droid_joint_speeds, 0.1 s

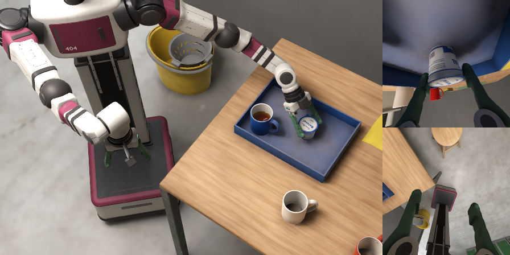R joints 88 -9 34 -164 114 -146, 510 85 348, 0 0 -100, 0 -100 0, 100. L joints -2 55 28 -66 28 -59, 332 689 62, 56 32 -77, -50 86 0, 67. Torso joints 801. Camera 1347 245 1760, -54 2 -84, 15 99 -7

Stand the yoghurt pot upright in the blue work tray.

[0.00, 0.00, 0.00, 0.00, 0.00, 0.00, 0.00, -0.01, 0.00, 0.03, -0.02, -0.01, 0.03, 0.38, 0.000]
